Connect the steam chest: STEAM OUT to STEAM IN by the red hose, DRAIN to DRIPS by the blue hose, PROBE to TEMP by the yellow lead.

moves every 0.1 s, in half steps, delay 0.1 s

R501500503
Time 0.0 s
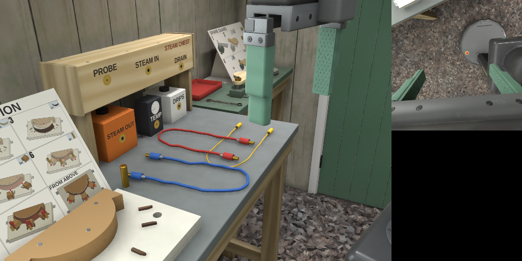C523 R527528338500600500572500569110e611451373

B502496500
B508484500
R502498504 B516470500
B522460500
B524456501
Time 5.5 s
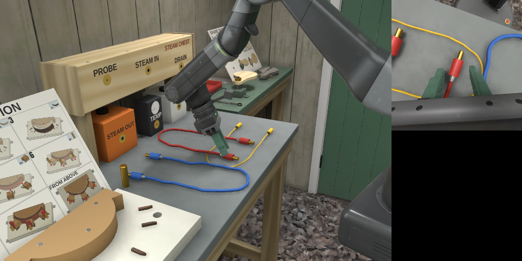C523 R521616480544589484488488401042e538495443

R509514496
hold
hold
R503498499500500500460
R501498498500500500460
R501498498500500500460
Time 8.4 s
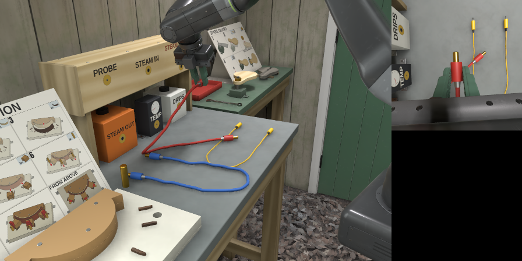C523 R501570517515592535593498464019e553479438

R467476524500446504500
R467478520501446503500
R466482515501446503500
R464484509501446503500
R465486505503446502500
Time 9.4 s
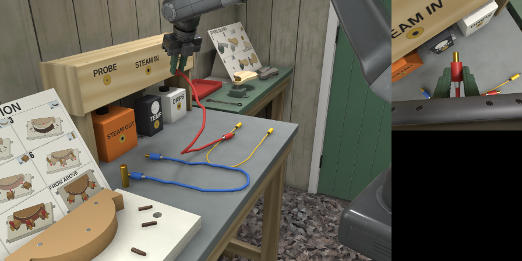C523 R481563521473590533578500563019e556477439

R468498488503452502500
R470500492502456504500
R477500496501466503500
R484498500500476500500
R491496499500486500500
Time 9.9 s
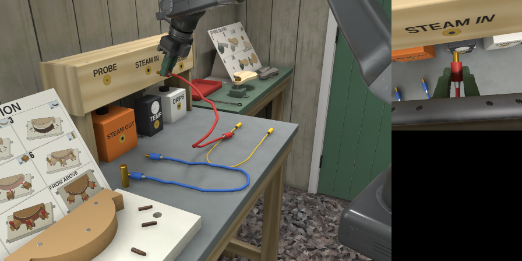C523 R473563520461589523552500585019e555479441

R498498499
hold
hold
hold
hold
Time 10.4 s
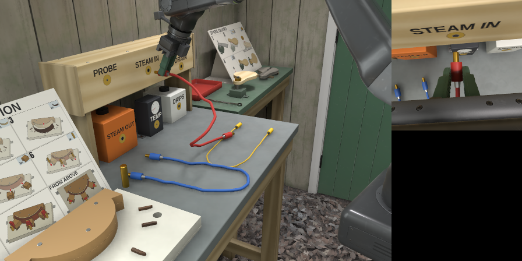C523 R472563520460589522549500587019e554479442

R504498498
hold
R504496498
hold
hold
hold
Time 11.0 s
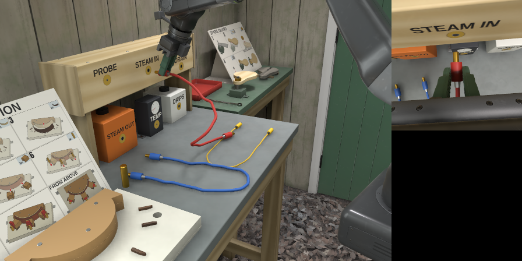C523 R473563520460589522549500587019e555479442

R487496511500498500500
R473494521500496500500
R474496520
R480496514
R479496511501500503500
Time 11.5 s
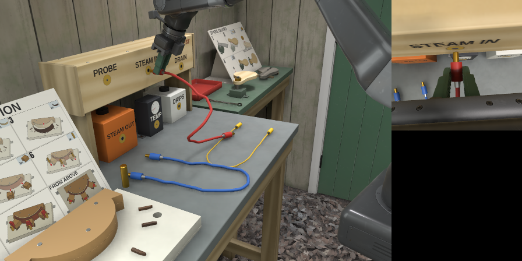C523 R467562524460589521547500588019e551484445

R477498512
R476498513
R472498516
R477498512
R482498510
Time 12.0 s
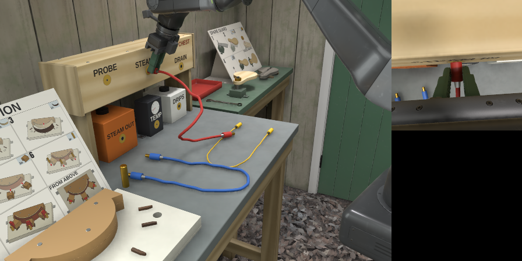C523 R463562526461590520547501588019e546490448

hold
hold
R496498502
R505498496
R508498495
hold
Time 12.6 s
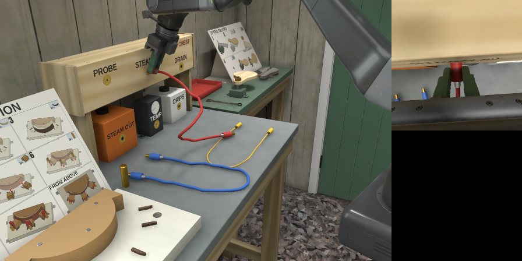C523 R463563526460589521547500588019e548488447

hold
hold
R505496496500500500514
hold
hold
hold
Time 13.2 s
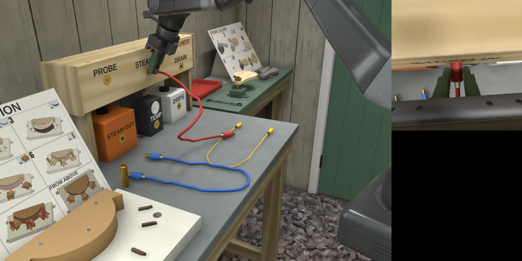C523 R463562526459589522547500588033e548487446

hold
R507492497500510500500
R515484495500524500500
R533478484500536500500
R548478478500546500508
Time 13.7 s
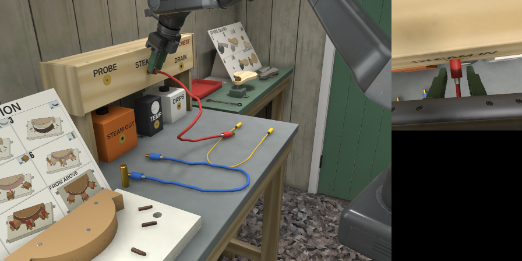C523 R466560525462589526558500582033e550483443

R563484472500550500500
R573494471501550498515
R577506472502550497500
R582518472501550494500
R586532472500550496500
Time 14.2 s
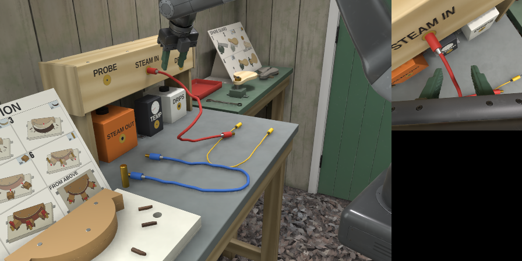C523 R482558519477589540586499550048e557474434

R585544474499550497500
R584558476500552500500
R581572478499552502500
R574580481500552504500
R568586484500552507500
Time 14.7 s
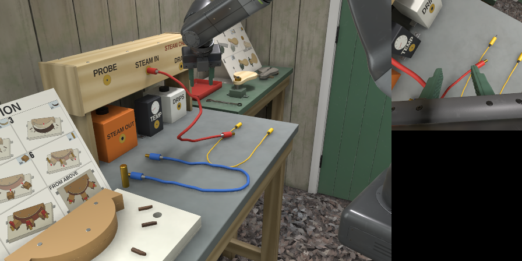C523 R505573512500589545600498504048e560471432

R559586486501550510500
R553586490503548511500
R541578494504544512500
R532568498506538510500
R522552502503530507500
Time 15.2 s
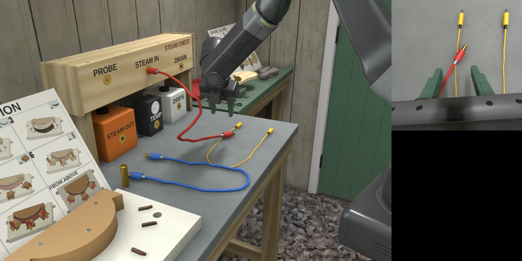C523 R520596509513589544591507459048e555477438

R513538505502522504500
R507518504502512504500
R503504499
hold
hold
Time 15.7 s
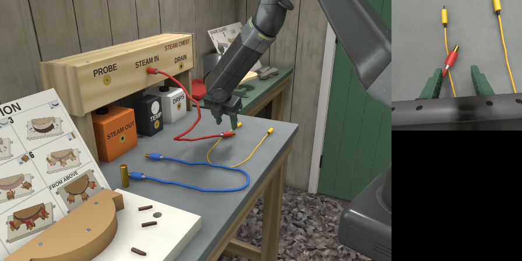C523 R523605510517588544582512444048e551482442

hold
hold
R503516523491506507494
R504536544484510511500
R505552543485510510500
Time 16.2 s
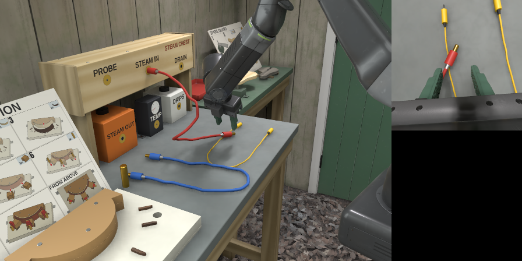C523 R523608513515591539580512441048e551485447

R504554528490506506500
R503540514495504504500
R501520505
R502506501
R501502498
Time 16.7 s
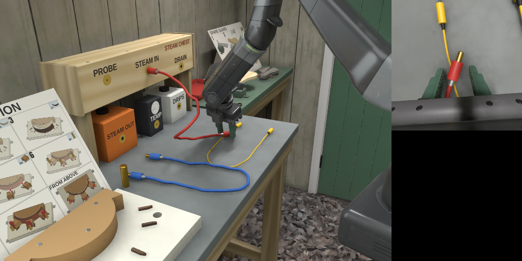C523 R523618519513594532577511437042e549492453

hold
R501498498500500500460
R503498499500500500460
R503498499500500500460
R501498498
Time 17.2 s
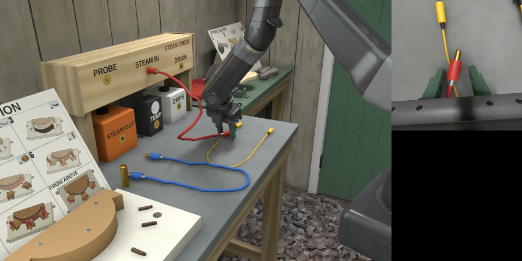C523 R524619519513594532577511437042e549492453

hold
R501498498500500500475
hold
hold
hold
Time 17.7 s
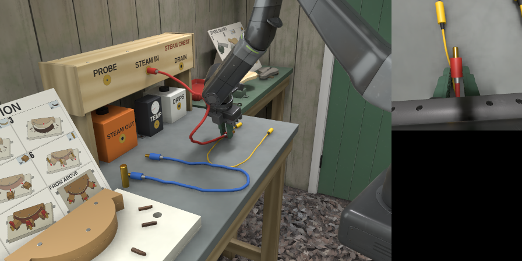C523 R523619519513594532577511437019e549492453

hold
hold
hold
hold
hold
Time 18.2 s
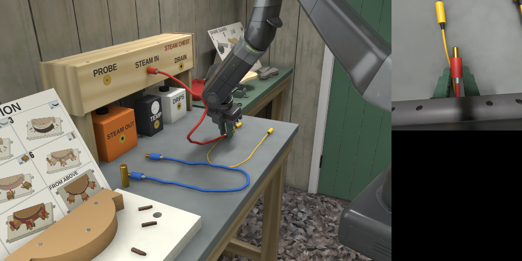C523 R523619519513594532577511437019e549492453

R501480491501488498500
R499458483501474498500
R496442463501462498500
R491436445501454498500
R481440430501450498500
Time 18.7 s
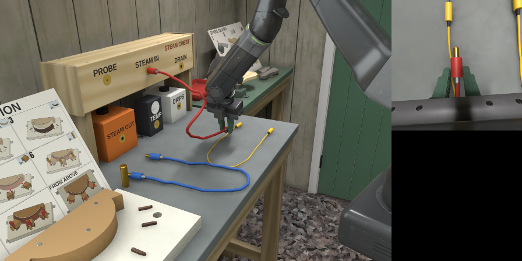C523 R523609513507593535589510455022e554481445

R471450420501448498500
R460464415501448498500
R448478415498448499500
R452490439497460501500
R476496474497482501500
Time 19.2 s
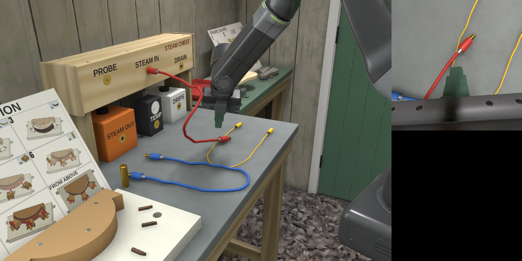C523 R512599492490593535600509503000e557472430

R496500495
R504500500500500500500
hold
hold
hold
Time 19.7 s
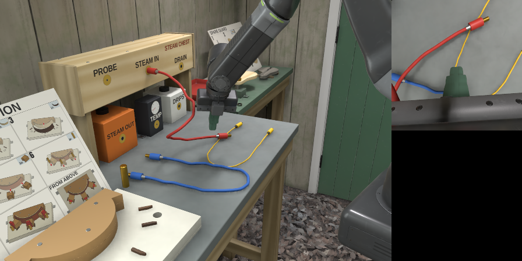C523 R510599490489593534599509507000e557472430

hold
hold
R503492514499510502538
R507488527499522502500
R509486536498534503500
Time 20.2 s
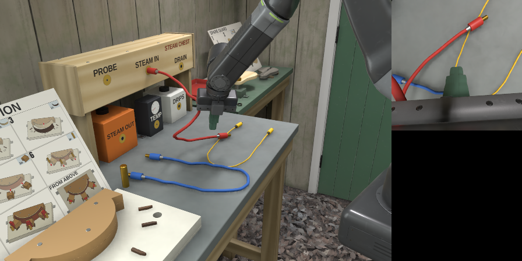C523 R510598492490594534599510502000e557472431

R511488537497542505500
R507496535498548503500
R500506531497550501500
R492516525497548501500
R489522522497548501500
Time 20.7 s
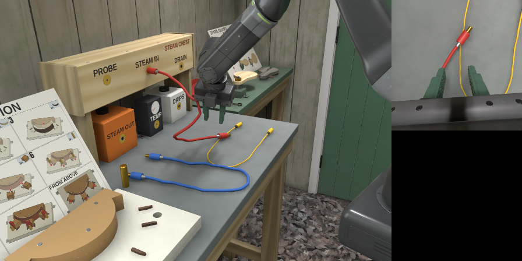C523 R511598502502594533591512460038e553478436

R489524519498550499500
R491524518498548499500
R498524515499544502500
R506520513501540503500
R510514511502530501500
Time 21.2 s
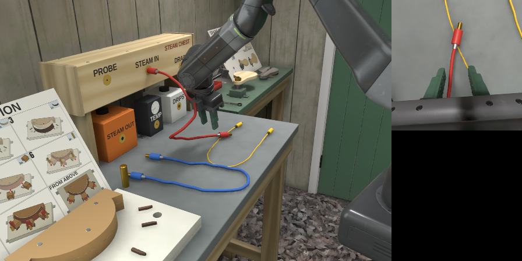C523 R509604507515595528567511426038e546486441

R511510509500522500500
R507506504
hold
hold
R503498499
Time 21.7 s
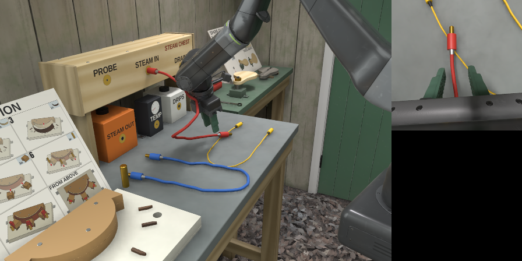C523 R510607509519595525553511416038e545489444

R503498499
hold
hold
R520504514498502503494
R538510530499502506500
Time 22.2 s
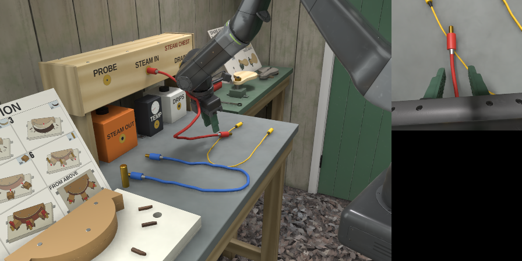C523 R512607510518595524553511416038e546489445

R545520538498502508500
R541530536496502507500
R530540527
R516542516499502502500
R508530507
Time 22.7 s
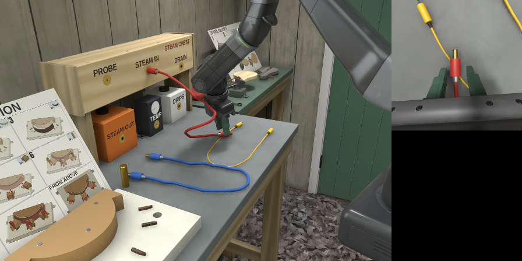C523 R521615518515597522551511415032e549491452

R505516503
hold
hold
R501498498501500503468
hold
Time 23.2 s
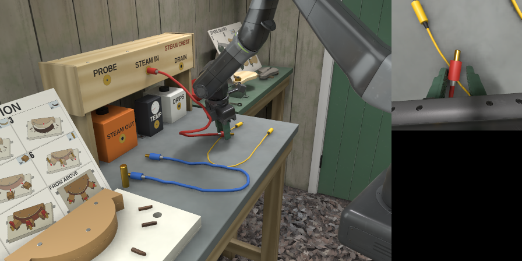C523 R521619519514597522550512415032e548494454

R503500499500500500500
hold
hold
hold
hold
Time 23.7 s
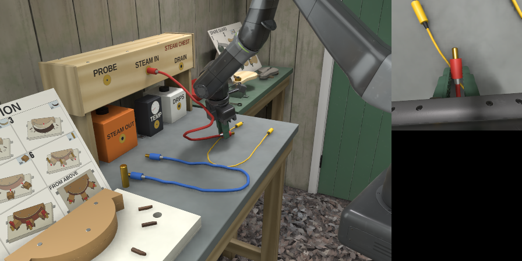C523 R521619519514597522550512414018e548494455

hold
hold
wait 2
R500484496500488500500
R502470489501476498500
R504458477502466497500
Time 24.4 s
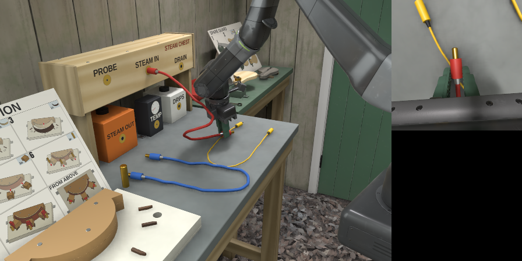C523 R521616518512596523558512419018e549491453

R507456465502456497500
R504460454504450498500
R499470446504450498500
R491478441503450499500
R481482438502450501500
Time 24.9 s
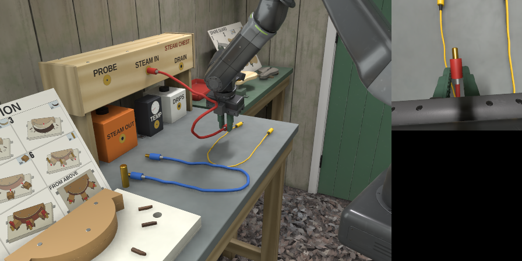C523 R521607505502596529588512454018e555479442

R472486437502448501500
R462492435503448499500
R449498437503448499500
R440498441502448501500
R431500447500448500500
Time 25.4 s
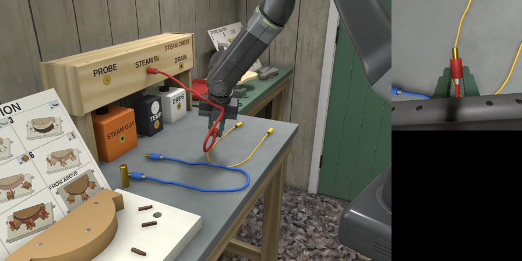C523 R509605488488595528599512501018e553475432

R423502454501448498500
R414506461504448498500
R409506469505448499500
R406506481507448497500
R404506489509448496500
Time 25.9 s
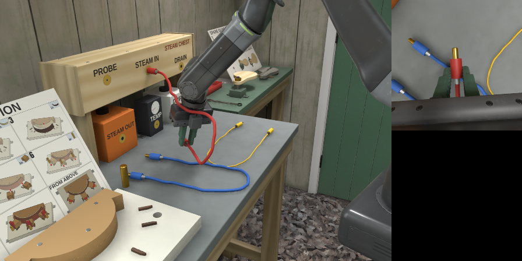C523 R487607479480596521590509543018e546479428

R401506502509448496500
R402506512511450497500
R408504522511454497500
R419502526510460499500
R437500528509468501500
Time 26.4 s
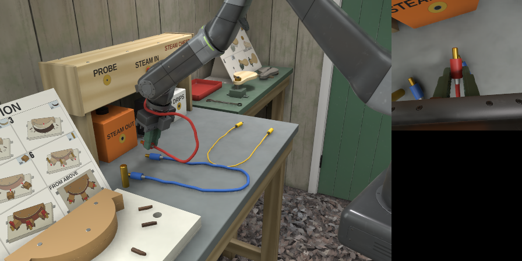C523 R459609482473595516558503582018e533494431

R456500523507478500500
R478498513
R495498504503498499500
hold
hold
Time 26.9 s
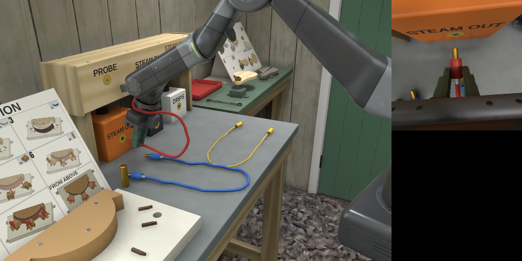C523 R453609485470594515549501587018e531498432

hold
R492496509500500496500
R485494517499498495500
R483496518
R482498515
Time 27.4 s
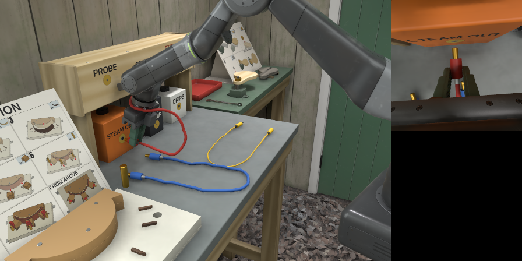C523 R450608487472595514548501588018e530500433

R480498514
R479498516
R474500517
R474500517
R476498516
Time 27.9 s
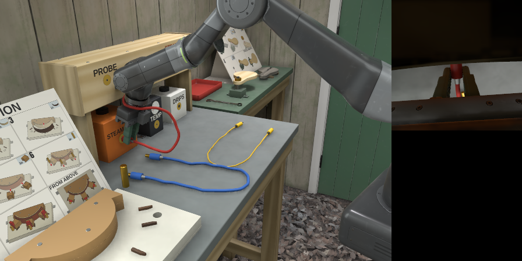C523 R445608490473595513548501588019e527506435

R483498513
R481500512
hold
hold
R494500506
R502500501
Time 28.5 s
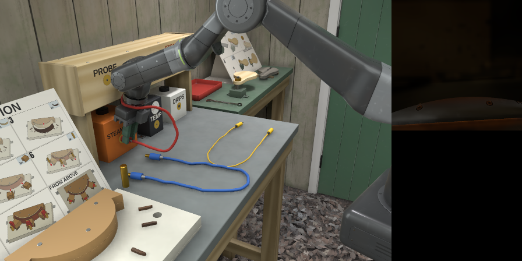C523 R445608491473596513548502588019e526507436

R504498500
R504498500
hold
hold
R503498499504500498514
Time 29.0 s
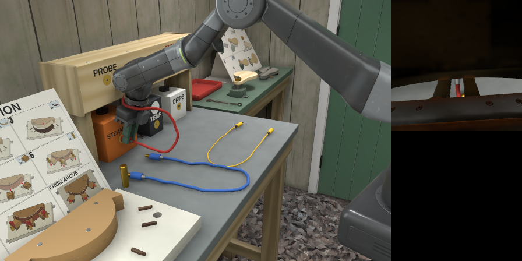C523 R445608491472595514548502588019e527506435

hold
hold
R504498500501500498500
hold
hold
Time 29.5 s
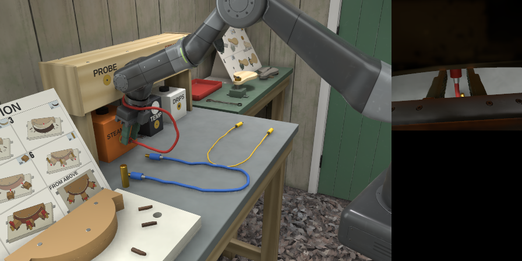C523 R445608491472595515548501588033e527506435

R501492498
R504478498502502497500
R514466497
R529462494
R547468503503502499500
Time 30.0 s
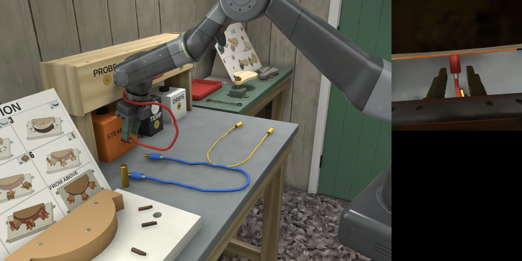C523 R447603490472595516549500587033e528503434

R564478517
R574488528
R579492535
R580496538
R577500539
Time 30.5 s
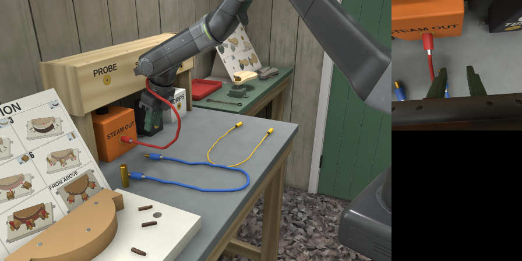C523 R467599498472595517549499587033e540490437

R577506539
R576510541
R572510543
R570510546
R569510548
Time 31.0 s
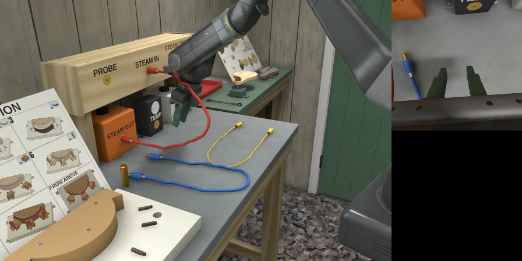C523 R487602510473595517549499587033e549486445

R566506553
R562506553
R560506552
R552504550
R543502544
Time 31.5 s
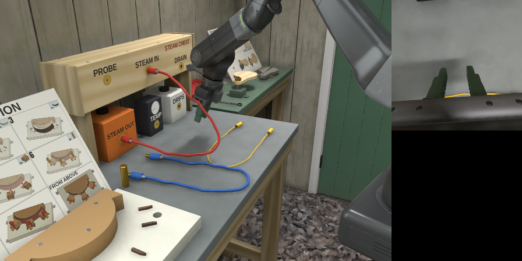C523 R502604523473595517550499587033e555487453

R535500535
R528500528
R518500520
hold
R503498499
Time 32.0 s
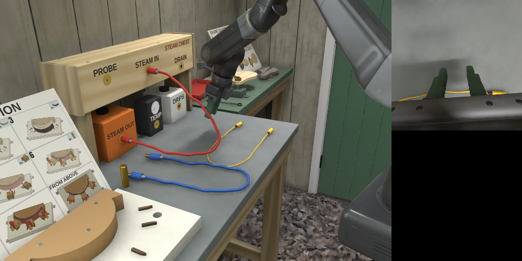C523 R510605532473595517549499587033e559488459

hold
hold
hold
hold
hold
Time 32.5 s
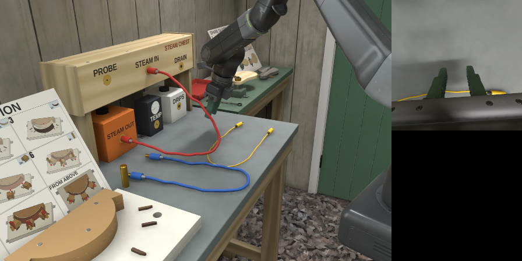C523 R510604532473595517550499587033e559488459

hold
hold
hold
R501486479500498500505
R503472455498498499500
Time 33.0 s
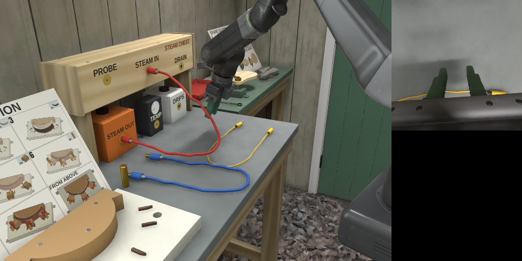C523 R510604531473595517549499587033e559488459

R515452436498496499500
R526440425497494498500
R531434416497494498500
R529436412498494499500
R520442407498492499500
